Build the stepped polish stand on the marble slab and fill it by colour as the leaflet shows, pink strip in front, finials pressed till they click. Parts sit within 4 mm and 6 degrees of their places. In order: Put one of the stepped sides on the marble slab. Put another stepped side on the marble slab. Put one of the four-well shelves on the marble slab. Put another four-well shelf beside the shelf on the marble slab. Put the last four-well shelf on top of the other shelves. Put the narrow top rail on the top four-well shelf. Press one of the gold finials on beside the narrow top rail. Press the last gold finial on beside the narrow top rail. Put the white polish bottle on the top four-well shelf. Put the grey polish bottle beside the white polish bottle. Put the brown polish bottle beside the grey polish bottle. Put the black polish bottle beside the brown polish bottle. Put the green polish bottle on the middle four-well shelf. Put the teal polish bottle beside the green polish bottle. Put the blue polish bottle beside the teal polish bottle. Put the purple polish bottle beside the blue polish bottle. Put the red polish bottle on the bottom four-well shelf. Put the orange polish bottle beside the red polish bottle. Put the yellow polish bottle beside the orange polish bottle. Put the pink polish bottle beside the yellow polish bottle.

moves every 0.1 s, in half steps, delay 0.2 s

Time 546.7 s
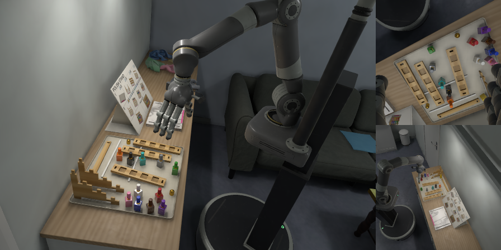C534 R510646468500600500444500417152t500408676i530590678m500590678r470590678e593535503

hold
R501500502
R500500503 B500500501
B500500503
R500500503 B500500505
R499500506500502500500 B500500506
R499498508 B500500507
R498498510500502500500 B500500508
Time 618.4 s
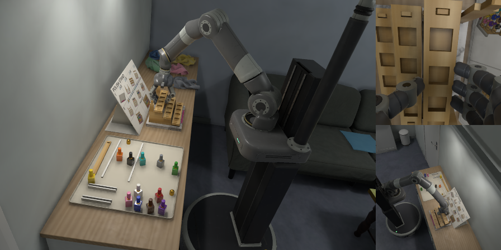C534 R488695593497600501400497507040t500467675i530531678m500531678r470530678e537563533

R500502500
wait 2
Rt500512497i500493499m500493498r500493498
R500500500t500499500i500499500m500499500r500499500
R500498500t500498500i500501500m500501500r500501500
R500496500t500498500i500503500m500503500r500503500
R501486502t500497500i500504500m500504500r500504500
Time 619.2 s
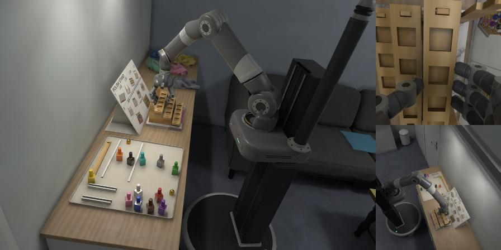C534 R488696593497600501400497507044t500465676i530532678m500532678r470532678e537564533

R500476500t500496500i500505500m500505500r500506500
R500470500t500496500r500504500
R502472499
R500482500
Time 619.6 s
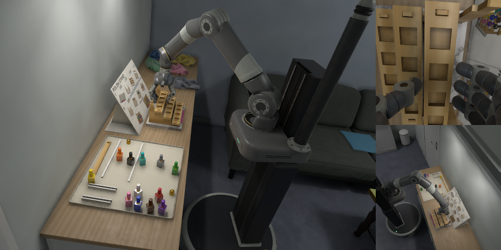C534 R488690594497600501400497507052t500461676i530537678m500537678r470537678e538561532

hold
hold
hold
R502482499t500504500i500496500m500496500r500495500
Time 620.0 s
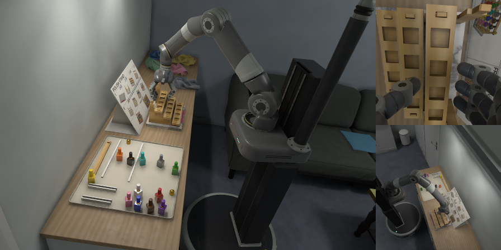C534 R488689594497600501400497507053t500461676i530537678m500537678r470537678e539560531

R499460496t500512500i500488500m500488500r500488500
R491434486i500488500m500488500r500488500
R482424468t500512500i500488500m500488500r500487500
R467436440t500512500i500489500m500489500r500489500
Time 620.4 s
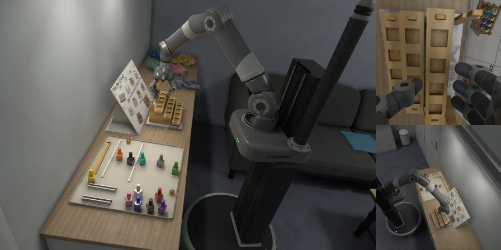C534 R487681592497600501400497507037t500468676i530528678m500528678r470528678e542556529

R452460415499498498500t500505500i500495500m500495500r500494500
R445480403t500505500i500495500m500495500r500496500
R442492400t500501500i500499500m500499500
R441496399t500506498i500496499m500496499r500496499
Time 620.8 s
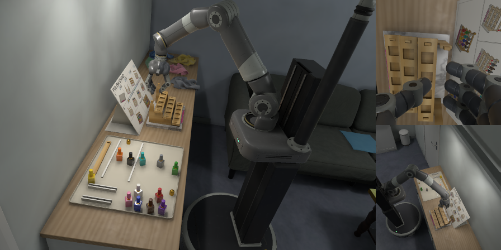C534 R476670573497600500400497506018t500477676i530519678m500519678r470519678e542551518

R443496397499500498500t500502499i500499499m500499499r500498499
R443496397t500506498i500496499m500496499r500496499
R441496399t500500501i500500501m500499500r500499500
R441496399t500503500i500498500m500498500r500498500
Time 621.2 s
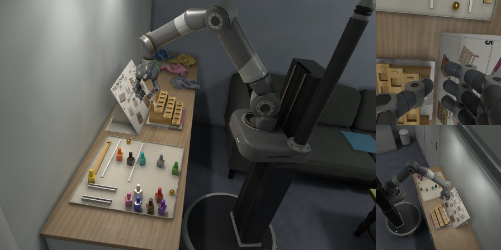C534 R463669550498600500400498506012t500481674i530516677m500516677r470515677e539551508

R441494399499500498500t500498502i500501501m500502501r500502501
R444496399t500499501i500501500
R444498399
R442498400500498500500
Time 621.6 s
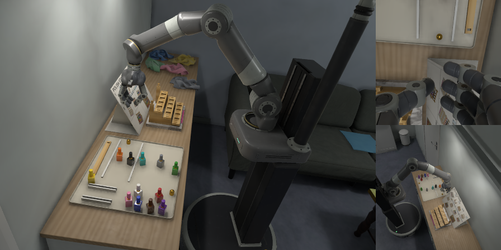C534 R452669530499600500400499506012t500481676i530517678m500517678r470516678e534554498

R442502400r500501500e471532451
R444514402
R446530402500500500500
R450550412
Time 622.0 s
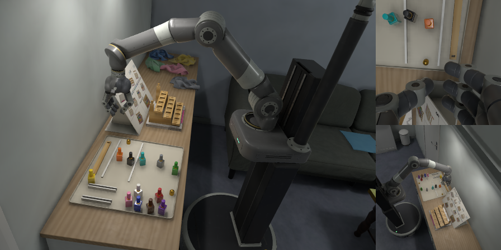C534 R439670508499600500400499505013t500481676i530518678m500518678r470517678e528561488

R456568423
R464586436
R474598455498500501500
R485600471
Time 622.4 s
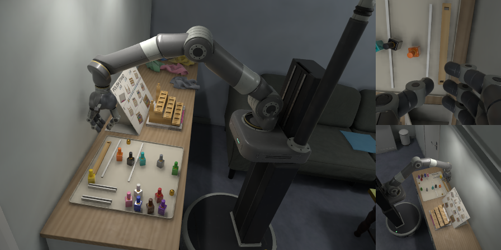C534 R428687489500600500400500506013t500481676i530518678m500518678r470517678e518574481

R491592486
R496570495
R498546501
R500522503
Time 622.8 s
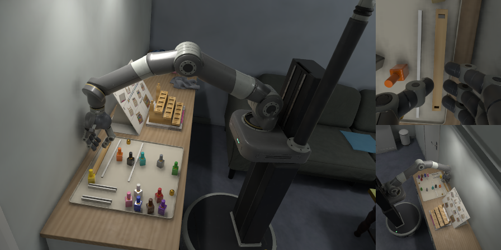C534 R426705485500600500400500506013t500481676i530518678m500518678r470517678e512587479

hold
hold
hold
R500512500
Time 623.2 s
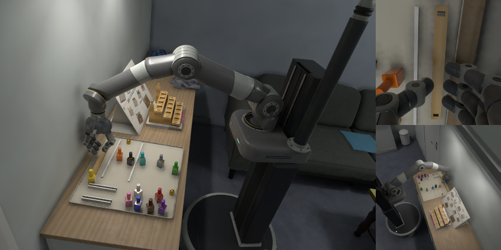C534 R426707486500600500400500506013t500481676i530518678m500518678r470517678e512588480

R500526500
R500536500
R499536498
R500530500
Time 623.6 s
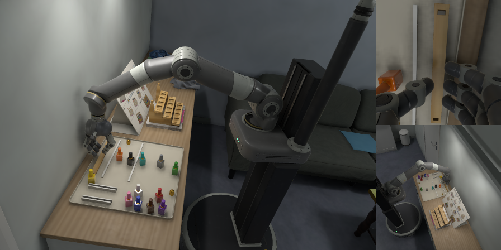C534 R426711486500600500400500506013t500481676i530518678m500518678r470517678e511591480

R498520501
R500512500
hold
hold
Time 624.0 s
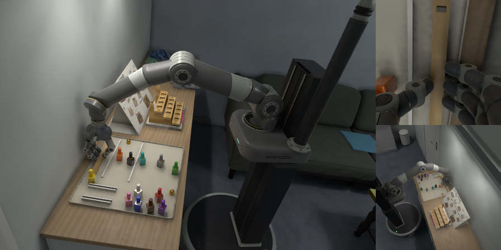C534 R426717486500600500400500506013t500481676i530518678m500518678r470517678e509594480

hold
Rt500505500i500495500m500495500r500494500
hold
Rt500505500i500495500m500494500
Rt500505500i500495500m500494500r500494500
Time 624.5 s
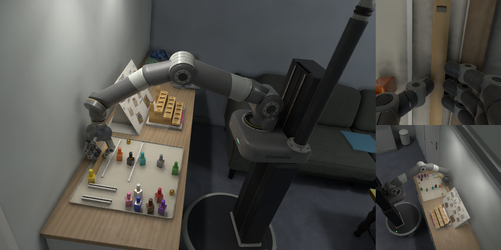C534 R426716485500600500400500506006t500484676i530514678m500514678r470514679e509594480

Rt500505500i500495500m500494500r500494500
Rt500505500i500495500m500495500
R501502502t500502499i500499499m500499499r500498499
Rt500505497i500498498m500497498r500497498
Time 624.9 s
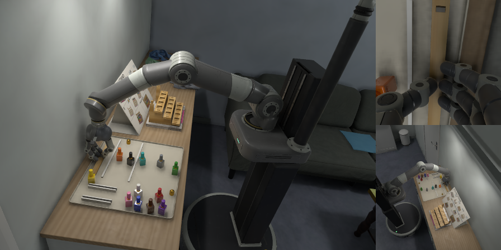C534 R426716486499600500400499506001t500486677i530511679m500510679r470510679e510594480

Rt500508496i500497498m500496497r500496497
hold
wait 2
R500496500
R500488500
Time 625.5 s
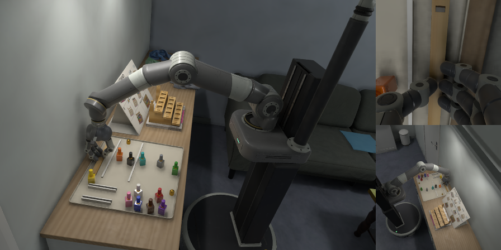C534 R426716486500600500400500506001t500486676i530511678m500511678r470510678e509594480

R500480500
R500474500
R500472500
R500472500
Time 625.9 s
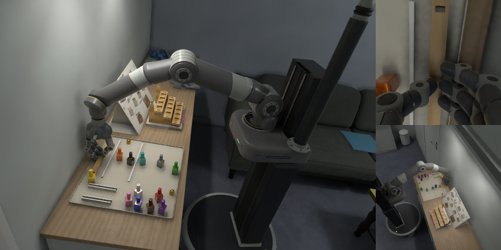C534 R426713486500600500400500506001t500486676i530511678m500511678r470510678e510592480

R500484500
hold
hold
hold
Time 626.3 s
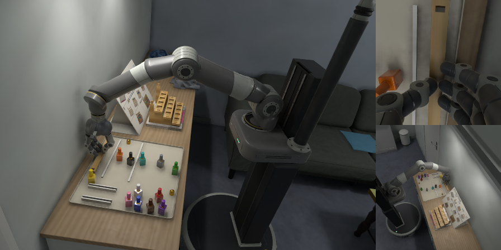C534 R426709486500600500400500506001t500486676i530511678m500511678r470510678e511589480

R500478500
R500452500
R500422500
R503404500
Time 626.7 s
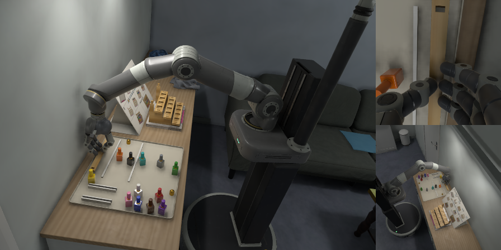C534 R426704486499600500400499506001t500486676i530511678m500511678r470510678e512586480

R503388503
R507384512
R522396536500500497500
R539416564
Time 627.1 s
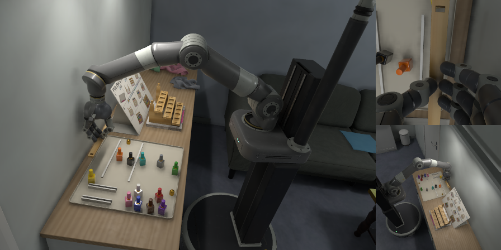C534 R427681487499600500400499505001t500486676i530511678m500511678r470510678e519574480

R552446584
R562470596
R566484601
R565490602e532462533
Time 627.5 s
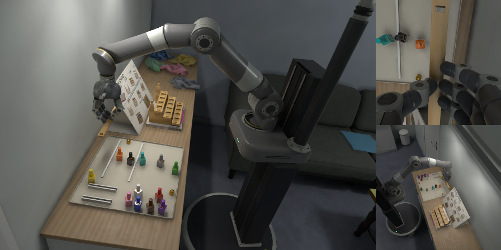C534 R438668503499600500400500505001t500486676i530511678m500511678r470510678e528560487

R563492603
R561490605
R557490606500500497500
R556490607
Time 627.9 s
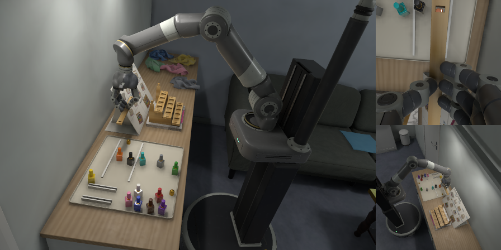C534 R454665529500600499400500505001t500486676i530511678m500511678r470510678e535553496

R550490609
R547490609
R544490611
R541490614
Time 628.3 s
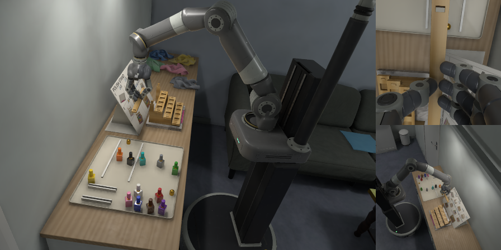C534 R463663550500600499400501505001t500486676i530511678m500511678r470510678e539550506

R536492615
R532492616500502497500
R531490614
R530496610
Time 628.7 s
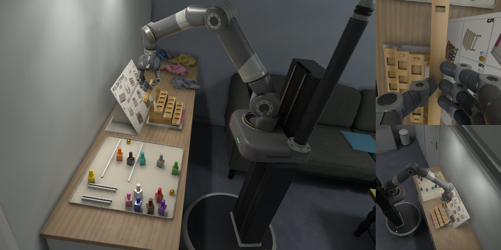C534 R473661579502600499400502506001t500486676i530511678m500511678r470510678e540553518

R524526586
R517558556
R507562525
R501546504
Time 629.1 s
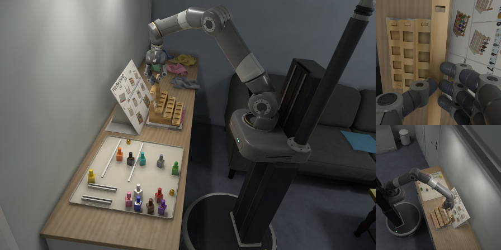C534 R477667595502600499400502506001t500486676i530511678m500511678r470510678e538560529

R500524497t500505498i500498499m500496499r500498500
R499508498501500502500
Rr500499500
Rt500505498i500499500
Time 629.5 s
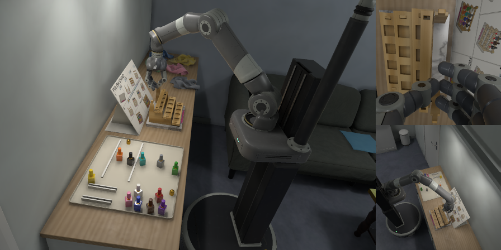C534 R477674596502600499400502506000t500490675i530507677m500510678r470506677e536562531

R500500500
R503508500499500496500t500498500i500505501m500501500r500505501
R508518501501500492500t500487501i500515501m500511500r500515501
R508522501500500490500t500482501i500518501m500518500r500522501
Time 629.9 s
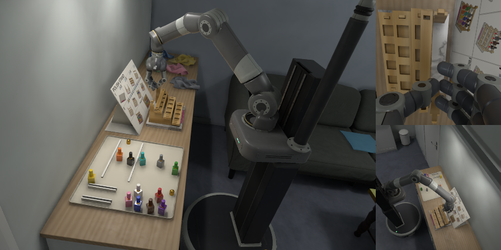C534 R478674596503600499400503506000t500490675i530507677m500510678r470506677e536563531

R508520501498500488500t500481501i500517501m500517500
R507518502500500487500
R507518502500500487500t500493500
R506518501501500489500
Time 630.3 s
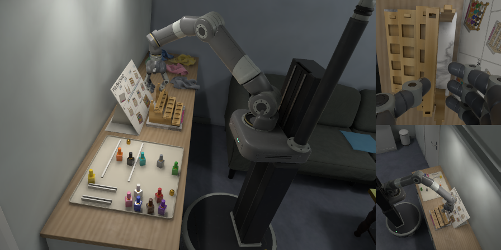C534 R480679596513599499401513506034t500471676i530527678m500528678r470527678e532568531

R508520501501500489500r500501500
R508520501500500490500
R508520501500500490500
R504512502
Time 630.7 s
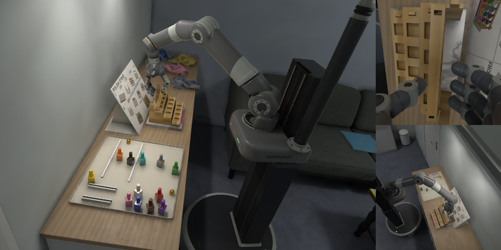C534 R482683597520598499402520506036t500469676i530528678m500529678r470528678e529573532

hold
hold
R504510499
R506524498
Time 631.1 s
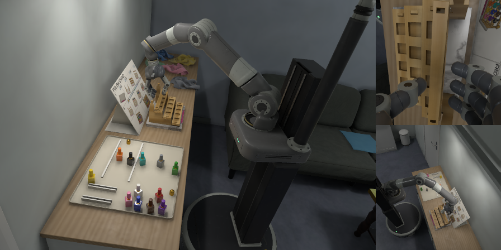C534 R482685597522598499403522506036t500469676i530528678m500529678r470528678e527575532

R506532498
R504530499
R506524501
R506518501
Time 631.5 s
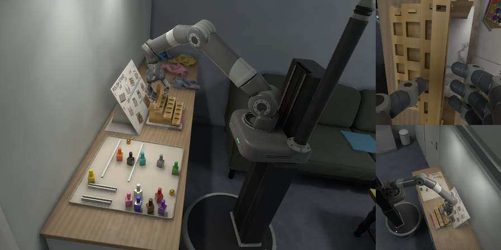C534 R483691597522597499403522506036t500469676i530528678m500529678r470528678e527577533

hold
R502502499
hold
hold
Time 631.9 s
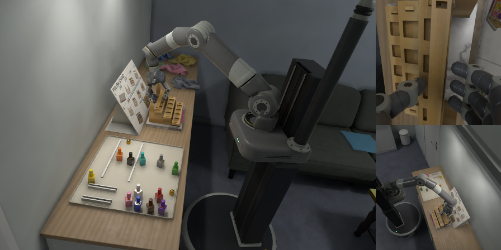C534 R484693597522598499403522506036t500469676i530528678m500529678r470528678e526577533

Rt500504500i500495500m500496500r500496500
Rt500505500m500495500r500495500
Ri500495500
Rt500505500i500495500m500495500r500495500
Rt500505500i500495500m500495500r500495500
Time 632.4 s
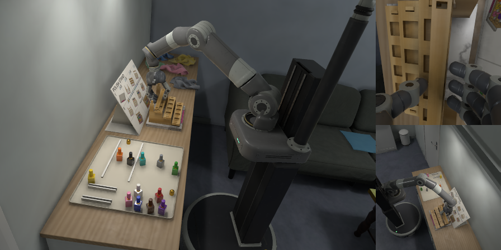C534 R484693597522598499403522506028t500473676i530524678m500525678r470524678e526577533

Rt500505500i500495500m500495500r500495500
Rt500500501i500499500m500495500r500495500
Rt500501500i500499500m500499500r500499500
R500500500t500510496i500494498m500496498r500496498
